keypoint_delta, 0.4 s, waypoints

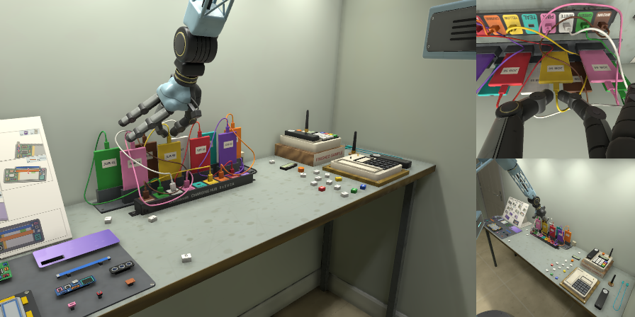R -199 216 992, -35 85 40, -81 -6 -58, 6, tips 0 -16 173, 30 126 156, 0 13 178, -30 128 154. Base. Camera 1231, 0 29 96, 100 0 0

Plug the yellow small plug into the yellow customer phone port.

R500500500517502512484499489t500485502i500500500m500507499r500501499 B500500500
